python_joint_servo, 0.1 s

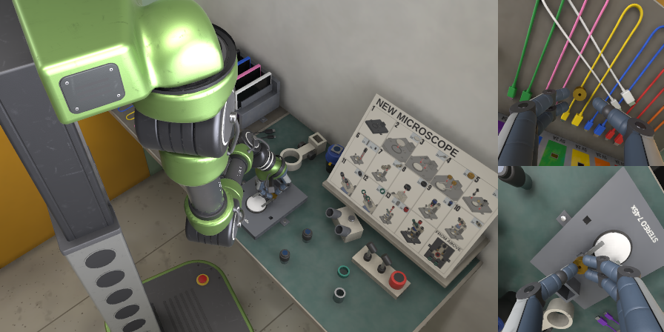R joints -53 3 71 -47 -68 -87, 393 50 787, 9 -2 -100, -92 39 -9, 8, tips 0 -13 143, 12 11 145, -12 12 145. L joints 59 12 58 -43 -60 -94, 254 641 770, 0 0 -100, -60 80 0, 33, tips 0 26 146, 12 -24 146, -12 -25 147. Torso joints 764. Base. Camera -59 -692 1991, 28 56 -78, 89 -45 0
right.servo_j([-0.923, 0.059, 1.232, -0.827, -1.192, -1.527])
right.gripper.move(0.008)
right.move_thumb(0.000, -0.013, 0.143)
right.move_index(0.012, 0.011, 0.145)
right.move_middle(-0.012, 0.012, 0.145)
left.servo_j([1.036, 0.205, 1.018, -0.748, -1.056, -1.638])
left.gripper.move(0.033)
left.move_thumb(0.000, 0.026, 0.146)
left.move_index(0.012, -0.024, 0.146)
left.move_middle(-0.012, -0.025, 0.147)
torso.move(0.764)
base.move(0.000, 0.000, 0.000)

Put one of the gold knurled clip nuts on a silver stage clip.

right.servo_j([-0.965, 0.061, 1.211, -0.904, -1.218, -1.462])
right.gripper.move(0.000)
right.move_thumb(0.000, -0.007, 0.141)
right.move_index(0.012, 0.006, 0.143)
right.move_middle(-0.012, 0.007, 0.143)
